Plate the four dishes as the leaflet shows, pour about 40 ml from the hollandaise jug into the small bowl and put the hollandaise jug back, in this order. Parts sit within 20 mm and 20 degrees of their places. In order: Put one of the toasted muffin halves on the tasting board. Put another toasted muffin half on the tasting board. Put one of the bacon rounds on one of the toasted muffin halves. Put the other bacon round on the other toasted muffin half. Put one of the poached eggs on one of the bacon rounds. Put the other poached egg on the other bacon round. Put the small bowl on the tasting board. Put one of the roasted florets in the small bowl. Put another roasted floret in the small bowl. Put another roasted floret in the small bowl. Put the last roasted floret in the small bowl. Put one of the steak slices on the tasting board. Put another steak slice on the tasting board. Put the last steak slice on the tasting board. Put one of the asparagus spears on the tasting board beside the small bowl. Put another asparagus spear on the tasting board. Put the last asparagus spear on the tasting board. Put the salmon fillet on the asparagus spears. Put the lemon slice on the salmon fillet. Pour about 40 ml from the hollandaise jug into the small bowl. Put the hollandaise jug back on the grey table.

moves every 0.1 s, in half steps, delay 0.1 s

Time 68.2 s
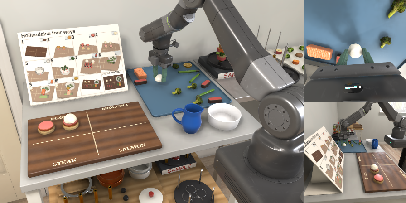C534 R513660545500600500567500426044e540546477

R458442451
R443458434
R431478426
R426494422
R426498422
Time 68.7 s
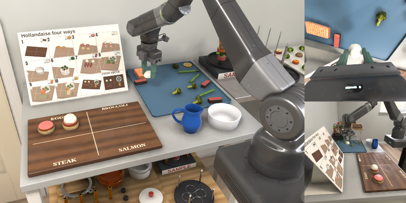C534 R498650529500600500567500426044e536537465

R425498426
R422498427
R422498429
R422498429
R421498431
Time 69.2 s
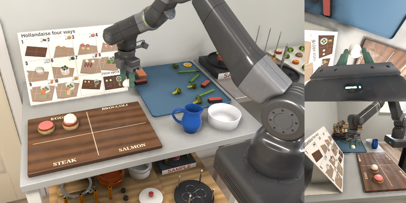C534 R476650509500600500567500426044e525536453

R420498433
R420498433
R419498430
R419498430
R418498432
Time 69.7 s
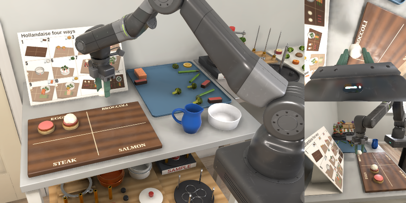C534 R454650490501600500567500426044e515540442

R420498433
R420498433
R421498431
R419498430
R419502430
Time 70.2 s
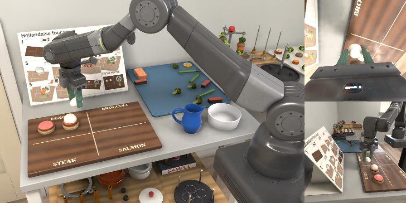C534 R431650472501600500567500426044e504549432

R420508433
R427516437
R435524444
R457532461
R478534479
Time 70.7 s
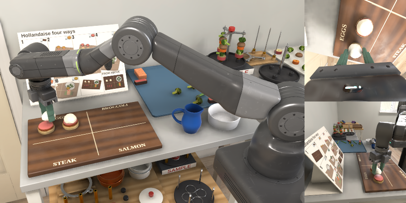C534 R411655455501600500568500426044e493566422

R492522493
R499510497
R503504499
hold
hold
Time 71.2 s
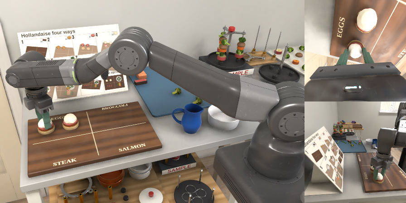C534 R409660454500600500567500426044e491572421

hold
hold
R503498499500500500509
hold
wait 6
R503470499
